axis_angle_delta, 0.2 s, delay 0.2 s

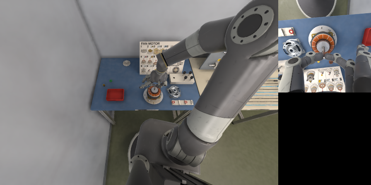R 453 142 168, 0 5 -100, -8 100 5, 1, tips 0 -15 158, 30 108 171, 0 9 160, -30 95 176. Base. Camera 3 171 873, 46 10 -88, 21 -98 0

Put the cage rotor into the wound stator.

position: 0.0 -0.1 -1.3; rotation: -0.22 -0.95 0.21 0.1; gripper: 0.0; thumb: 0.0 1.1 -0.7; index: 0.0 0.1 0.0; middle: 0.0 -2.0 -1.3; ring: 0.0 0.0 0.0
